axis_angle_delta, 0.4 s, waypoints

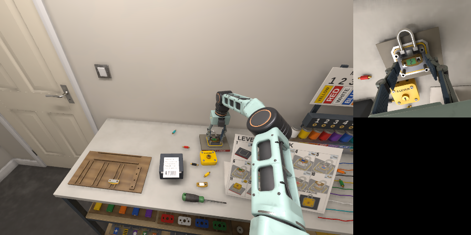R 705 -1 66, 0 1 -100, 14 -99 -1, 67. Base. Camera 5 146 773, 77 10 -63, 13 -99 0

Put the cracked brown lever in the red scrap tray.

position: 0.0 0.0 -0.6; rotation: 0.05 -0.97 0.25 0.1; gripper: 4.8
base: 0.0 0.0 0.0
